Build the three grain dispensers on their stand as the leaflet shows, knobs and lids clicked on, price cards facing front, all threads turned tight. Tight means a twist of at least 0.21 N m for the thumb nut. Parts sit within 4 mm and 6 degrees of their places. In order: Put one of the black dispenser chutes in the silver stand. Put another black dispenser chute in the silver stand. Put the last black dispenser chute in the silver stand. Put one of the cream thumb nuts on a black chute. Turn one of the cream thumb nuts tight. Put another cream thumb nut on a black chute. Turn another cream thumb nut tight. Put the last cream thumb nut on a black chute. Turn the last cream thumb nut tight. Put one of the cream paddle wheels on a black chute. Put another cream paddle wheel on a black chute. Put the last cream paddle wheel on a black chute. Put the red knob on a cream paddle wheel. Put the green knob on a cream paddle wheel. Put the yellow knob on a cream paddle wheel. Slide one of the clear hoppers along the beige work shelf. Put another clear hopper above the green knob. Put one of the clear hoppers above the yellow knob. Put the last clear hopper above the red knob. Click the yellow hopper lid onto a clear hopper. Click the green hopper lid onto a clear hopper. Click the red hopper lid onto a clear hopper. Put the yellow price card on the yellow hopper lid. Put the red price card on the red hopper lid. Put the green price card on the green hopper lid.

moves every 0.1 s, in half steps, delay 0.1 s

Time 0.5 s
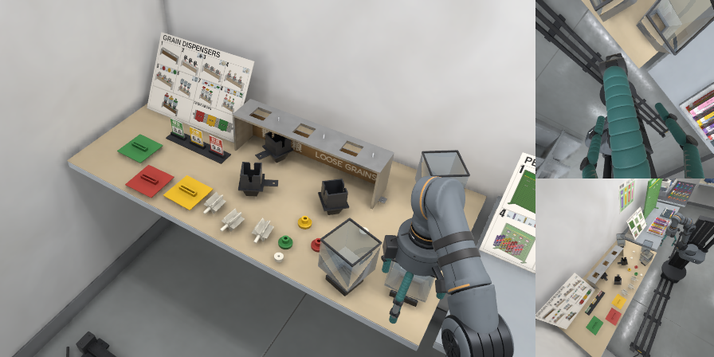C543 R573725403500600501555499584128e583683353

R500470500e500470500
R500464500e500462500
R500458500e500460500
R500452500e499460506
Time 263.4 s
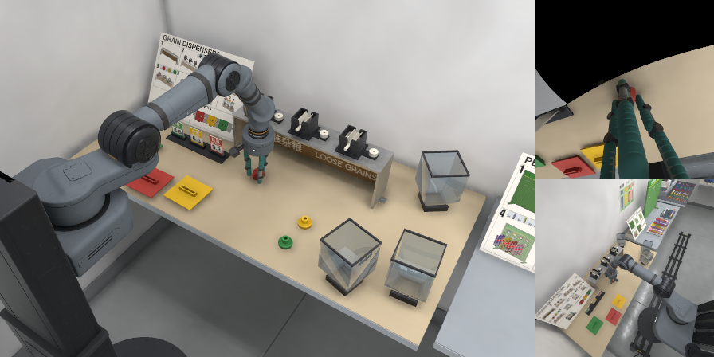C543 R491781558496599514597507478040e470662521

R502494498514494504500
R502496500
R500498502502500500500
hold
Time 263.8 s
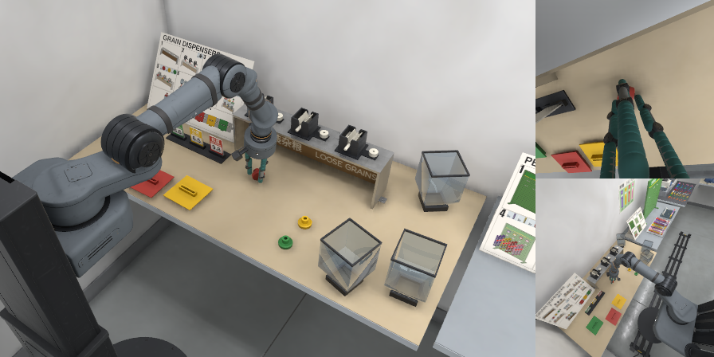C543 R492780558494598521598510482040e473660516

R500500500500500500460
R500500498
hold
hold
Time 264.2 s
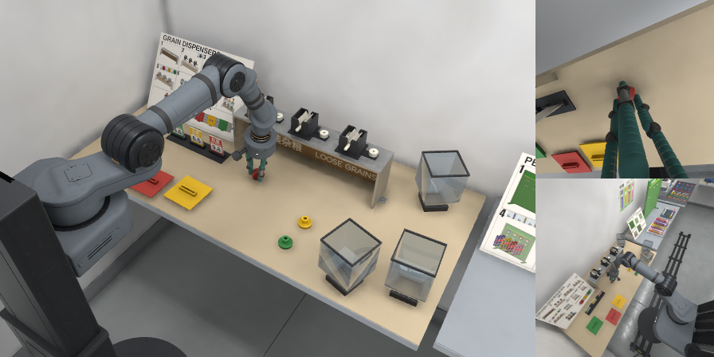C543 R492780558494598522598510482029e473660516

hold
hold
hold
hold
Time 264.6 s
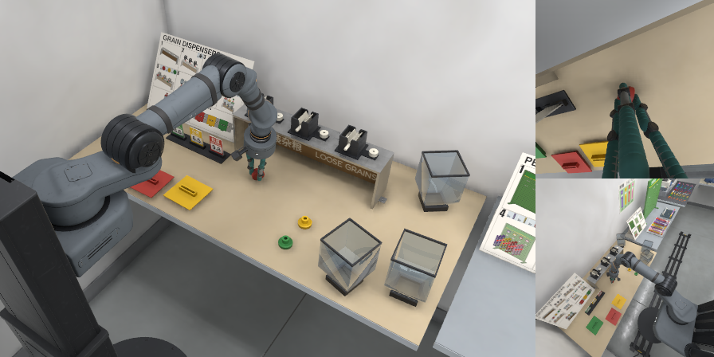C543 R492780558494598521598510482025e473660516

hold
hold
R497472506500506500500
R496440514498514500500
R490420527494534499500
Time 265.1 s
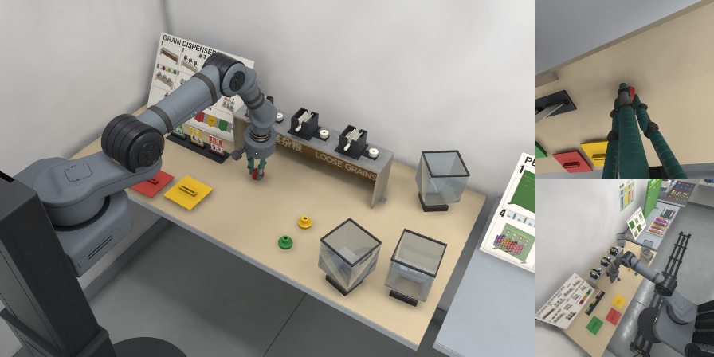C543 R492775559495597522597510478025e471654517

R482416540492552501500
R478412549490560501500
R480410552488564500500
R480410550490564501500
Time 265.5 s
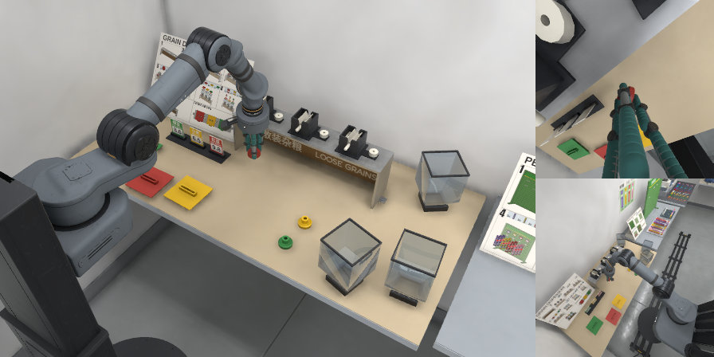C543 R489759567501598519585509448025e463643522

R483412548492562501500
R486424542494552501500
R489442533494540501500
R493468519496524501500
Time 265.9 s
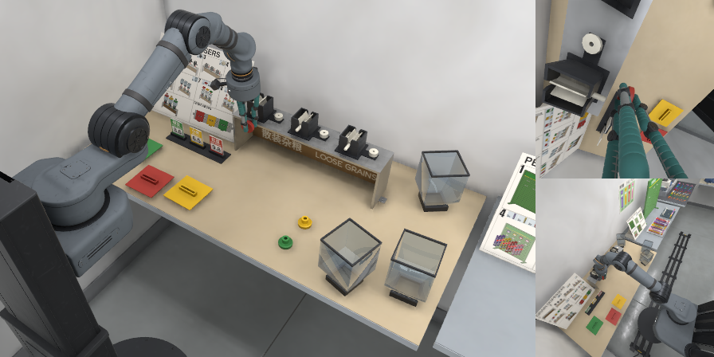C543 R484740577506599511554506416025e452636527

hold
hold
hold
hold
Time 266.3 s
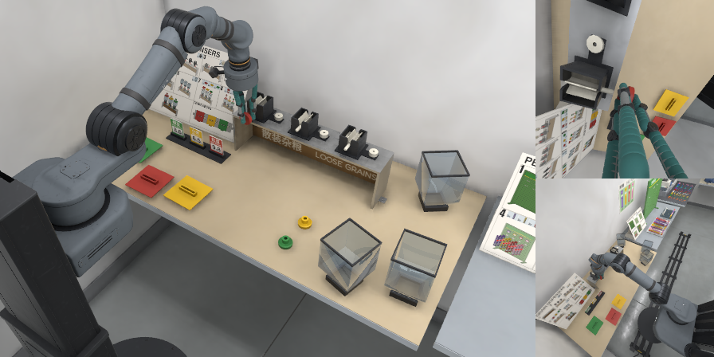C543 R484736580506599509545505411024e450637529

hold
hold
R503500505
R505500509
R505500509
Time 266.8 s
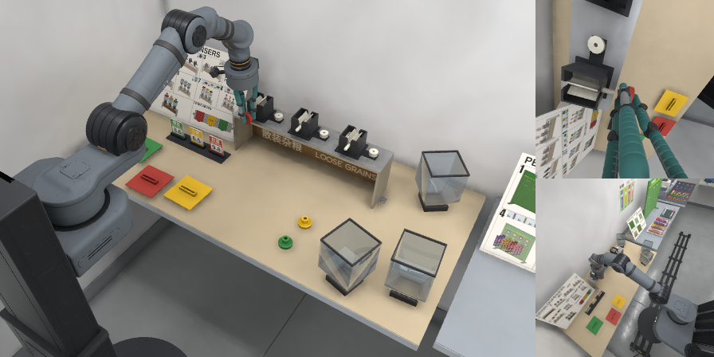C543 R484736580506599509545505411024e450637529

R504500511
R506500511
R507500509
R505500507
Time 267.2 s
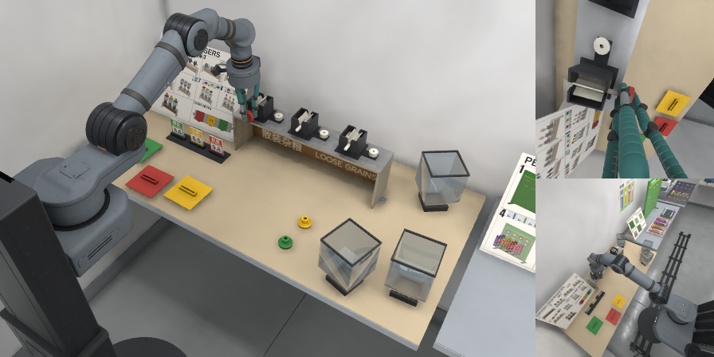C543 R485736582506599509545505411024e451640530

hold
R500500500
hold
hold
R503500505
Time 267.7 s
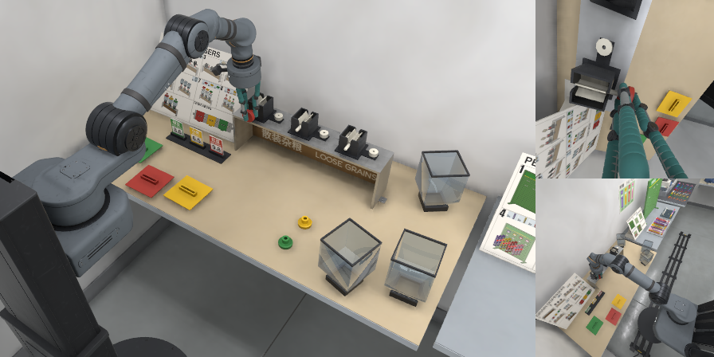C543 R486736583506599509545505411024e451641530

R506500511
R508500513
R508500513
hold
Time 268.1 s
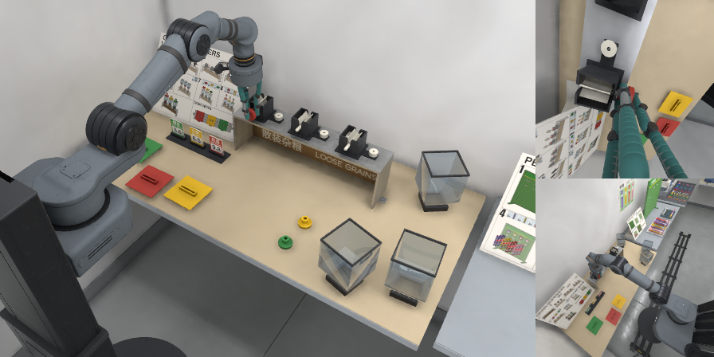C543 R487736585506599508545505411024e452644531

hold
hold
R502500502
R498500498
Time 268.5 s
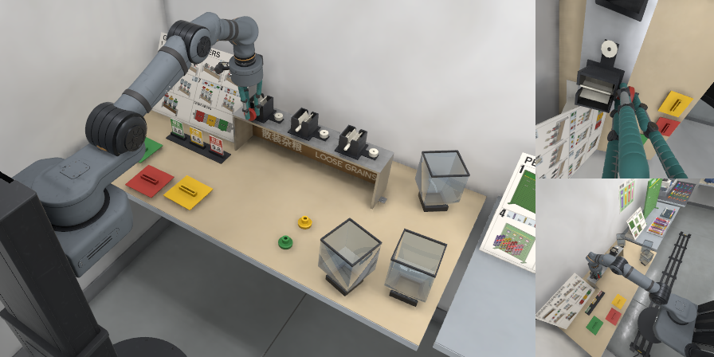C543 R487736585506599508545505411024e452645532

R495500493
R493500491
hold
hold
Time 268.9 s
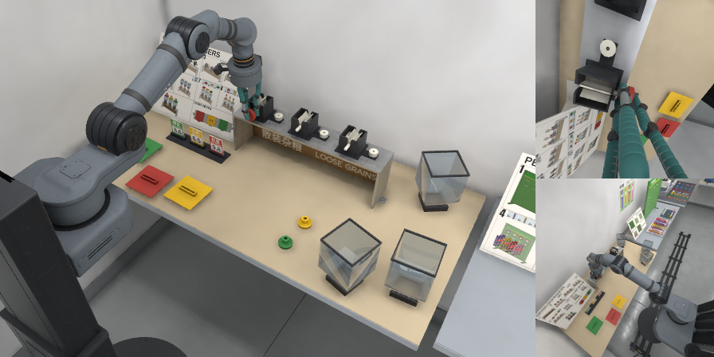C543 R487736584507599509545505411024e451642531

hold
R498498498
R502498502
hold
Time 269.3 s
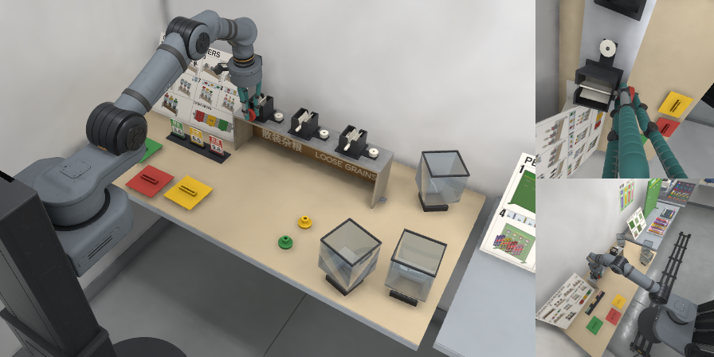C543 R487736584506599509545505411024e451643531

hold
hold
R500500500500500500510
hold
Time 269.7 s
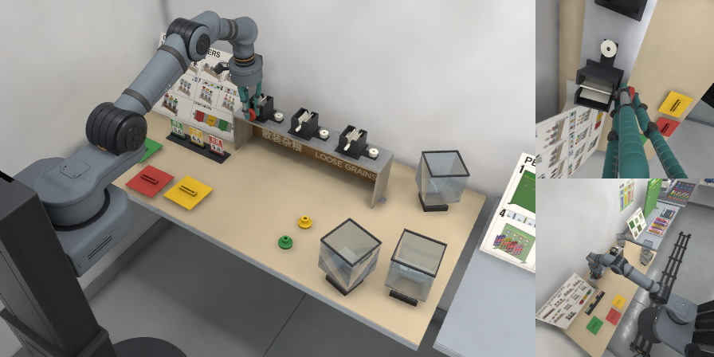C543 R487736585506599509545505411025e452644531

hold
hold
hold
hold
R500466500
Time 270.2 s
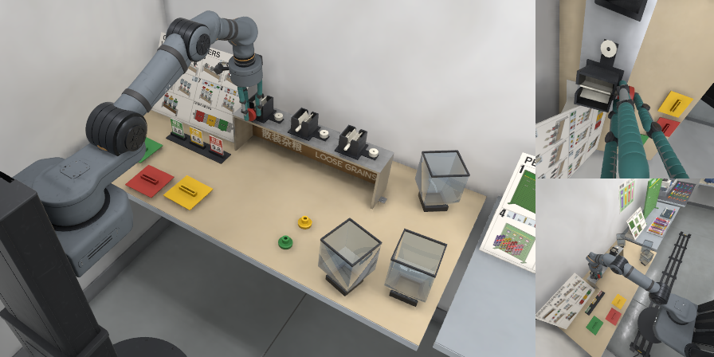C543 R487736585506599509545505411035e452644531

R500434498500500500505
R504432486502498500500
R509452469502494500500
R516482444502488500500
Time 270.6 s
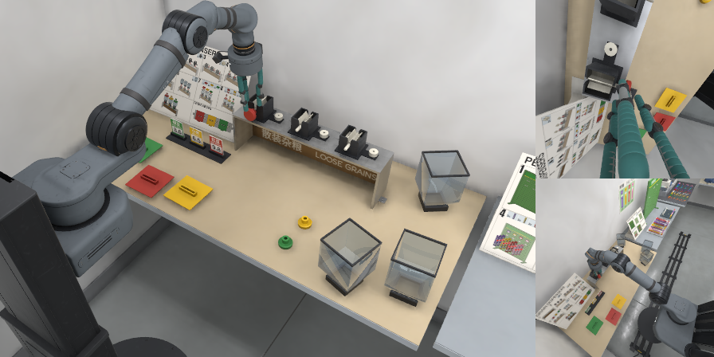C543 R487725582506599510546506412040e451637529

R524510423502478498500
R528534405502472498500
R529546397504470501500
R530552395504468501500
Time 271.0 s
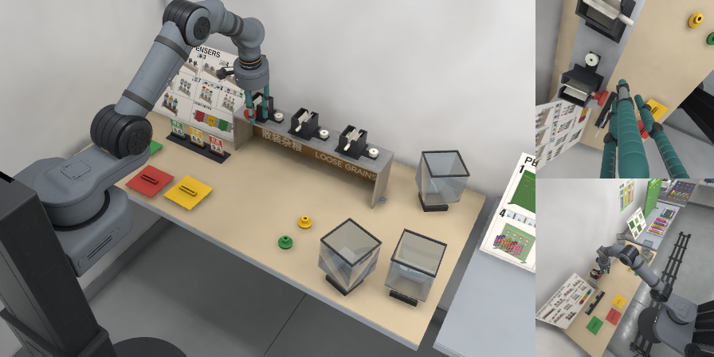C543 R493730562505599514563508423040e457624514

R530554395504468499500
R527556397504468501500
R529554397504468501500
R531554398506468501500
